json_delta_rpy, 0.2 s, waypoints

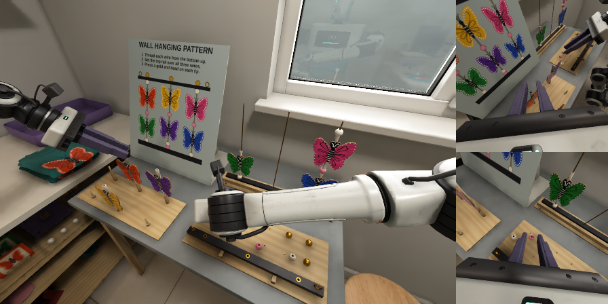R 476 127 791, 58 22 -79, 35 -94 -1, 28. L 503 444 913, 41 -58 -71, -81 -58 0, 23. Base. Camera 154 23 1248, 77 21 -60, 26 -96 0

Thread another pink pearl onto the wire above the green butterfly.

{"right": {"position": {"x": 0.0, "y": 0.0, "z": 0.1}}, "left": {"position": {"x": -9.6, "y": 23.4, "z": -1.2}, "rotation": {"roll": 0.1, "pitch": -0.1, "yaw": -0.3}}}
